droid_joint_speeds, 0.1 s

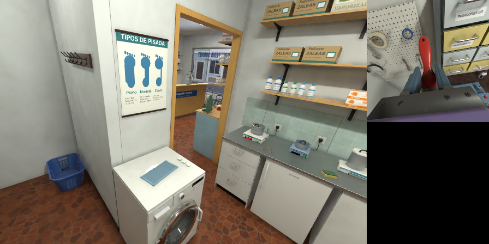R joints -64 5 -5 19 -55 23 -98, 442 417 807, 91 -1 -41, -1 -100 0, 36. Torso joints 382. Base. Camera -1878 -1157 857, -64 68 -36, 70 71 7

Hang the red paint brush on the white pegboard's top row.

[0.01, -0.01, 0.01, 0.01, -0.01, -0.01, 0.00, 0.99, 0.000, 0.021, 0.233, 0.00]
